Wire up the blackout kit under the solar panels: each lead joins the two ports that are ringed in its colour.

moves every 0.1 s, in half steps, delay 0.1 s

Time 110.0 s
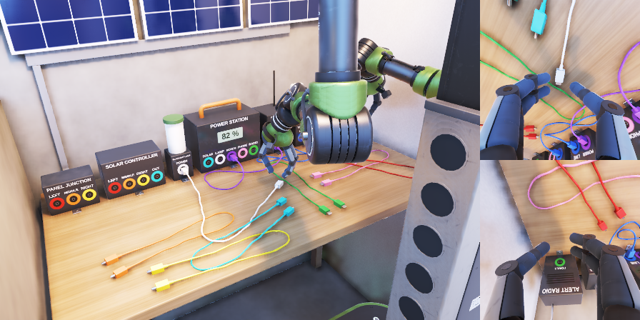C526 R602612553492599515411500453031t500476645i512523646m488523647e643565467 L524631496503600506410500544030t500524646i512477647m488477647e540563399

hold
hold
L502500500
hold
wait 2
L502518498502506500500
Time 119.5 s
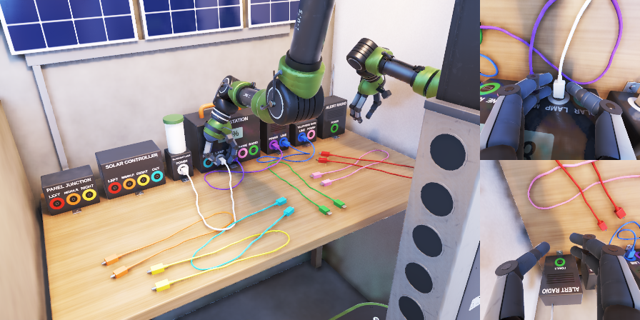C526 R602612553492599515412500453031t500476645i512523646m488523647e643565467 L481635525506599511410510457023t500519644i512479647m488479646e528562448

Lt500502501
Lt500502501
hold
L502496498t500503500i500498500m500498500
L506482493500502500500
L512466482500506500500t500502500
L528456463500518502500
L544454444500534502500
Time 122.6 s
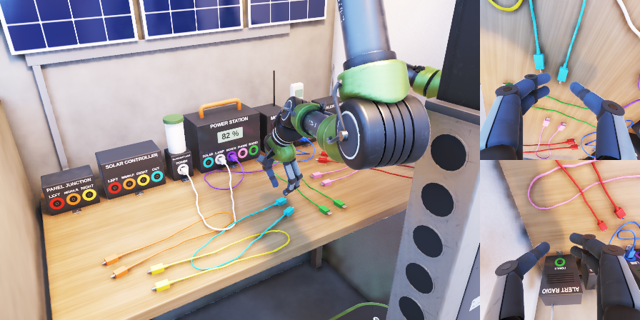C526 R602612553492599515411500453031t500476645i512523646m488523647e643565467 L524630472506600504432501573030t500524645i512477647m488477647e548552375

L500510500500508500500
L498522502500516500500
L495530505500522500500
L495534505502522500500
L497540504502518500500
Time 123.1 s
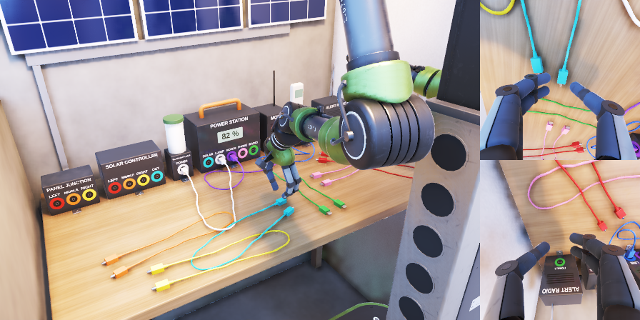C526 R602612553492599515411500453031t500476645i512523646m488523647e643565467 L524633472506600503438501578030t500524645i512477647m488477647e550552376

L500544502t500496500i500504500m500504500
L500540500t500495500i500505500m500505500
L500530500i500505500
L500518498t500495500i500505500m500505500
Lt500495500i500505500m500505500
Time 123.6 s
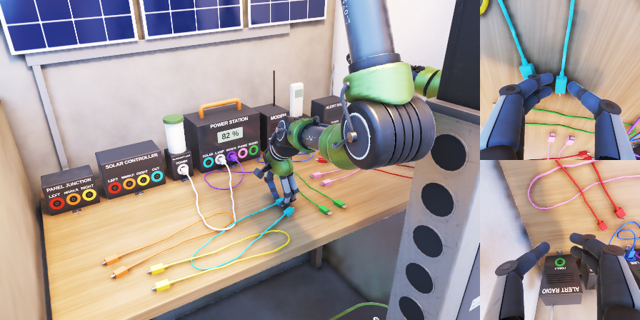C526 R602612553492599515411500453031t500476645i512523646m488523647e643565467 L523641473506600504443500582021t500520645i512482647m488481647e552553379

Lt500495500i500505500m500505500
Lt500495500i500505500m500505500
Lt500499500i500501500m500501500
L500500500t500484492i500512495m500512495
L500494500t500469481i500524488m500525488
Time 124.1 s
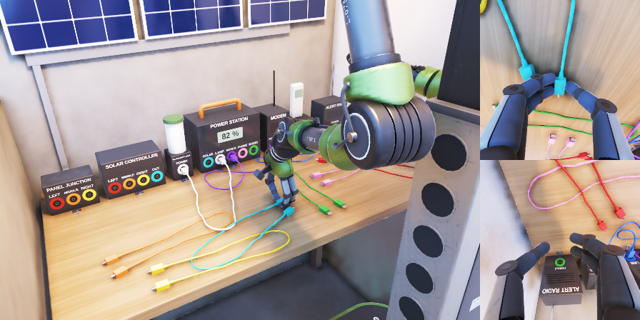C526 R602612553492599515412500453031t500476645i512523646m488523647e643565467 L524641472506600504443500582014t500516646i512485647m488485647e552554379

L500484500t500460471i500533481m500533481
L500468500t500463474m500533481
L500458498i500534481m500534481
L500454498m500534480
L500458498
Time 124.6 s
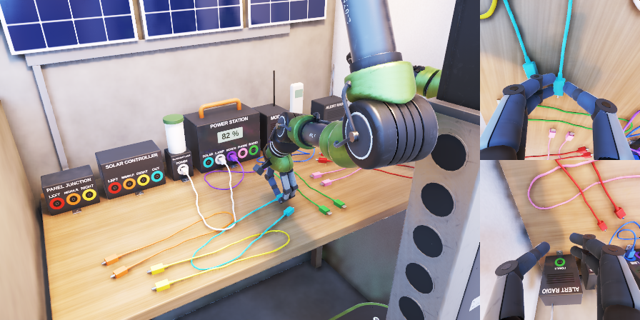C526 R602612553492599515411500453031t500476645i512523646m488523647e643565467 L523637472506600504443500582010t500512643i512485646m488485646e552553378

L502470500
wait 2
L500498500
hold
Lt500465476i500534480
L493496505
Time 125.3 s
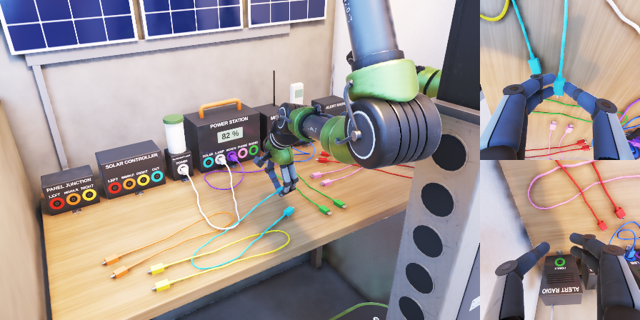C526 R602612553492599515411500453031t500476645i512523646m488523647e643565467 L523632472506600504443500582010t500512643i512485646m488485646e553552376

L481490514500498500500
L461482531500492500500
L439476547498484500500
L420476561498468500500
L404478572496450497500
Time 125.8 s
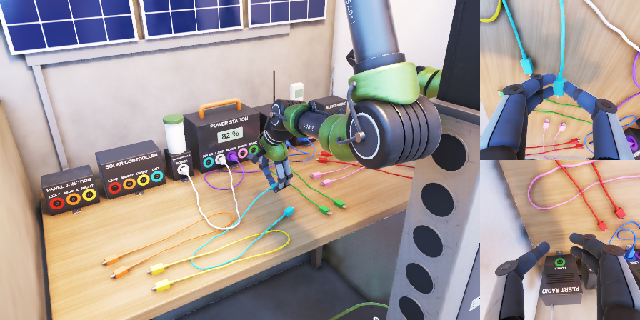C526 R602612553492599515411500453031t500476645i512523646m488523647e643565467 L519630476506600504440500580010t500512643i512485646m488485646e555554381

L397482577497434495500
L397488577497424495500
L404492572497418495500
L413498568499416496500
L420502561499416496500
